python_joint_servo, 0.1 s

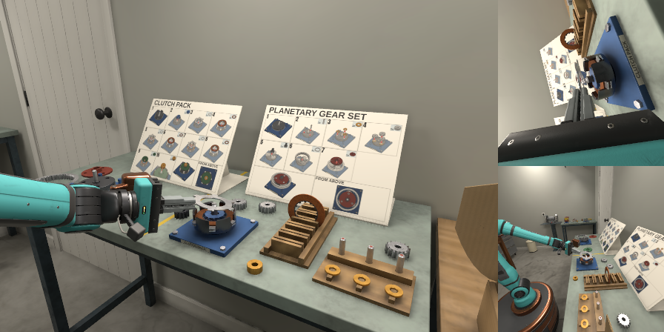R joints -21 -15 135 -100 52 30, 609 27 94, 84 -51 -19, -16 10 -98, 2. Camera 104 -405 406, 83 45 -32, 47 -88 -1
arm.servo_j([-0.371, -0.264, 2.362, -1.743, 0.911, 0.524])
arm.gripper.move(0.002)

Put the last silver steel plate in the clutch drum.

arm.servo_j([-0.371, -0.253, 2.383, -1.787, 0.927, 0.574])
arm.gripper.move(0.000)
